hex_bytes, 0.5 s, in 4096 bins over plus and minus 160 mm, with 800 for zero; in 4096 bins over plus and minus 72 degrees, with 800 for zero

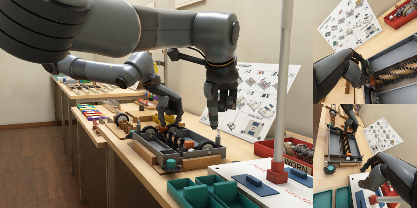R 137 155 719, 1 100 0, 35 0 94, 16, tips 17 24 123, 25 68 125, 6 44 75, -13 40 66. L 44 231 1049, 0 100 0, -85 0 -53, 16, tips 16 -24 123, 25 -68 125, 6 -44 75, -13 -40 66. Base. Camera 1130, 0 16 99, 100 0 0

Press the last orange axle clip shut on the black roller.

800800800800800800D598008008008008008008008008008008008007F77FC856800800800D648117FD805800800800800800800800800800800800800
